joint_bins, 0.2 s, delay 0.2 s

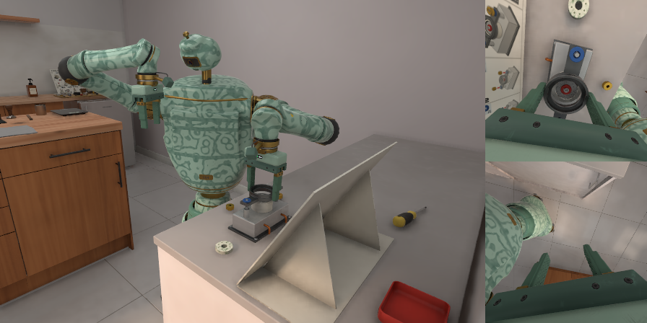R joints 135 38 -87 117 -98 121 141, 386 -131 249, -1 0 -100, 99 -17 -1, 65. L joints 95 43 -69 93 134 -133 61, 555 247 103, 0 -1 -100, -59 -81 1, 76. Torso joints 224. Base. Camera 1313 250 447, -94 -8 -32, -9 100 2

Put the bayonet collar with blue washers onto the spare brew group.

128 128 128 128 128 128 128 150 125 128 129 129 125 130 127 159 128 128 128 128
